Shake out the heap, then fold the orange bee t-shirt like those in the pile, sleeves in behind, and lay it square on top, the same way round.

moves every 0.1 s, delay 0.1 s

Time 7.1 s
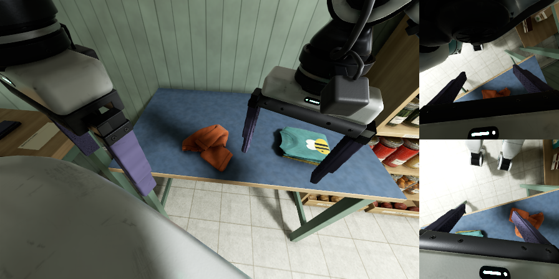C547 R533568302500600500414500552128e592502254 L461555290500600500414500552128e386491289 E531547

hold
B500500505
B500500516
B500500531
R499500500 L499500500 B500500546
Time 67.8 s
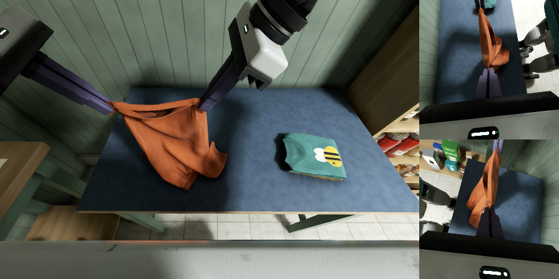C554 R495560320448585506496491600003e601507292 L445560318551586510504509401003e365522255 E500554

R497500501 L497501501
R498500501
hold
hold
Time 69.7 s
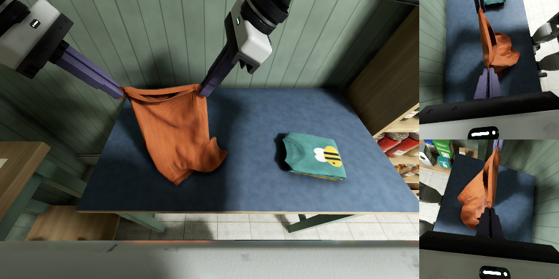C554 R495562336449586508496489599003e595510296 L445562334550586512504512401003e370518265 E500554

R503502517502501500500 L503503518502500501500
R502502515 L503503516
R503503513501501499500 L504502515501500500500
R505503512 L505502514
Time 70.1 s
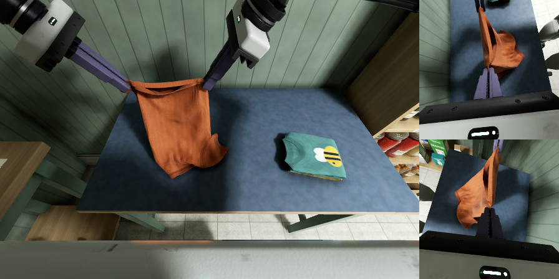C554 R496564344449586510497486599003e594512298 L446564342550586513503514401003e373518270 E500554

R507504512501501500500 L507503514502501501500
R509504513502501500500 L509504514
R511504513502501499500e503499498 L511504514502501501500
R513504512501502499500 L512504515
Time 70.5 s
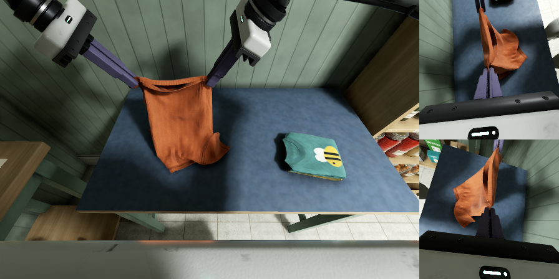C554 R499565349450586512498485599003e594513298 L449565348549586514502515401003e377517276 E500554

R514504512 L513505515502501500500
R514505512501501499500 L514505514
R515504512502502499500 L515504514501501500500
R515504511 L515503514502502501500
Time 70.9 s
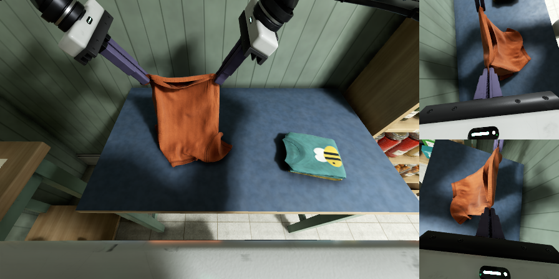C554 R504567355451586515500483599003e595514297 L455567355549586515500517402003e382517282 E500554

R515504510501502500500 L516504513e515496514
R515504510501502499500 L515504513501501500500
R515504510 L514504512501501500500
R514504509501501499500 L513504511502501501500
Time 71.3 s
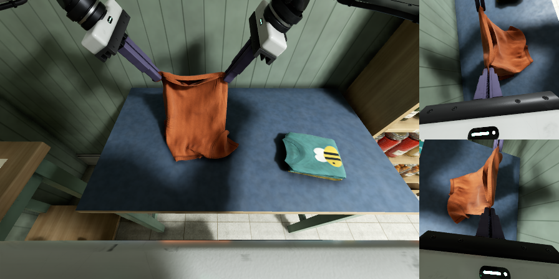C554 R511569359453586518503481598003e598515296 L462569361548586515497519402003e388517288 E500554

R512503507501502500500 L513503510
R511503506501502500500 L512503508501501500500
R510503506 L509503507501501500500
R508502505501500499500 L507502506
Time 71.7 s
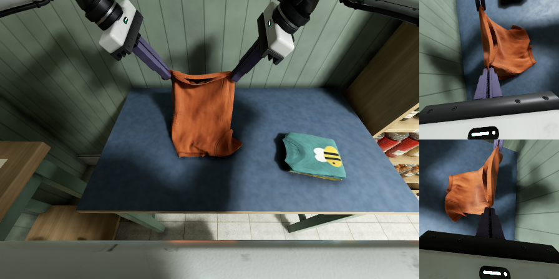C554 R517571363453586520505480598003e600516295 L468571365548586516496521402003e394517292 E500554

R505501503 L506501504
R503501502 L504500502
R502501501500501500500
L500500501500501500500
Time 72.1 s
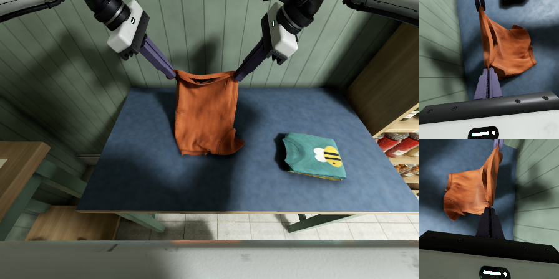C554 R519571364454586521505479598003e601517295 L470571367548586516495521402003e396517294 E500554

hold
hold
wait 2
L500500499
hold
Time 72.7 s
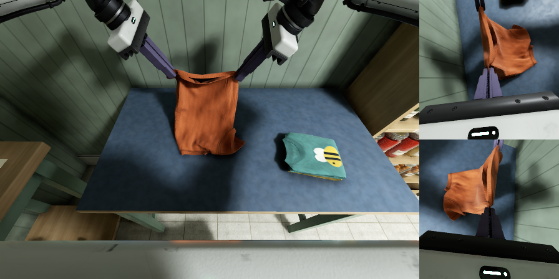C554 R520571364454586521506480598003e601517295 L470571367548586516494521402003e396517294 E500554

hold
hold
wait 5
R500496500501499500500 L500496500
R499492500 L499492501501499500500
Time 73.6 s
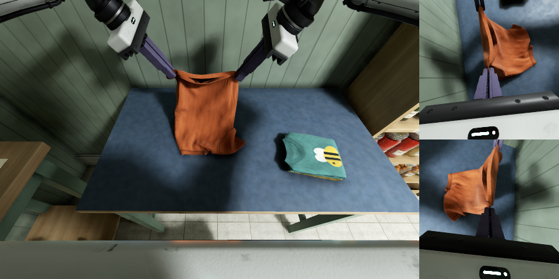C554 R520571364454586521506479598003e601517295 L470571367548586516494521402003e396517294 E500554

R499486501502499500500 L499487501502499500500
R499481502503499500500 L499482501503499500500
R499476504503499500500 L499476501503499500500
R499472504504499500500 L499472502504499500500
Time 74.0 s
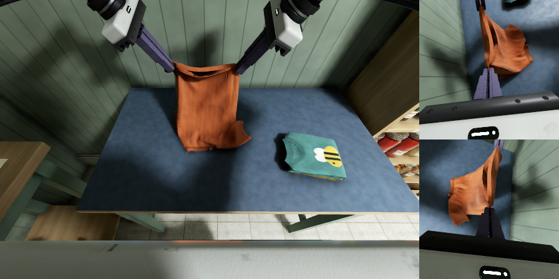C554 R519564365454586523504476597003e601515294 L470564367548586519496524403003e396515293 E500554

R499469504504499500500 L498469503504499500500
R498467505505499500500e495484497 L498467503505499499500e499485495
R498467505505499499500 L499467503505499499500
R498467505505499500500 L498468503505499500500
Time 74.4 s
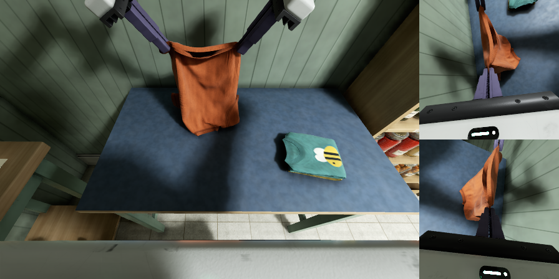C554 R519550367454584528503470595003e599509294 L469550369548584526498530405003e395509291 E500554

R498469506505498500500 L498469503505499500500
R498472506505499500500 L499471504505499500500
R498475506505499500500 L498475504505499500500
R499478506505499500500 L498479504505499500500
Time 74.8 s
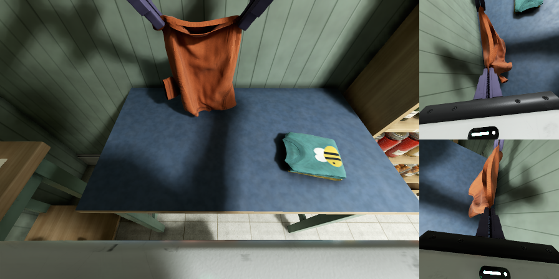C554 R518537370453582533501463593003e597504293 L469537370547582532499537407003e396504289 E500554

R498485505504500500500 L498484505504499500500
R498491505504500500500 L498490505503499500500
R498496506504500500500 L499496506503500500500
R498499506503500500500 L499499506504500500500
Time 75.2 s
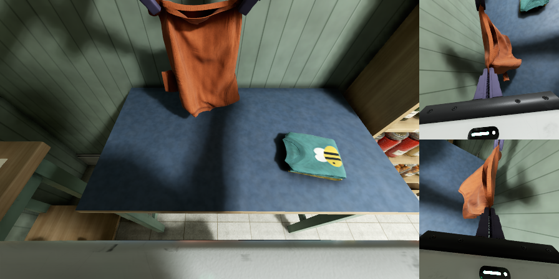C554 R517531372453580538500457590003e595502293 L468531372547580537500542409003e396502288 E500554

R498500507503500500500 L498501507503500500500
R498500507503500500500 L497501507503500499500
R499500506502500500500 L498500506
R499501504502500500500 L498500503502500500500
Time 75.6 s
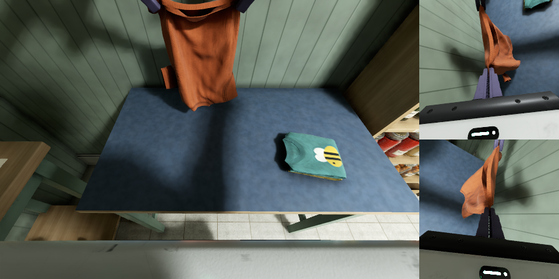C554 R516531375453578541500454589003e595502293 L467531375547578541500546411003e396503288 E500554

R498502500 L499502499
R498505495 L499505495
R499508490 L498508491
R499511487 L498511487
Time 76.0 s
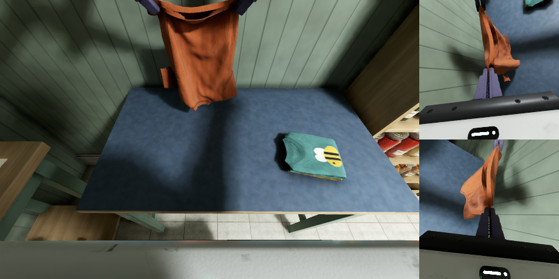C554 R515533374453578542500453588003e595503293 L466533374547578542500547412003e394504288 E500554

R498514484 L498514484e487502490
R499517481 L499516482
R499517480e514502491 L499517479
R499517479499499500500e513501491 L499517479
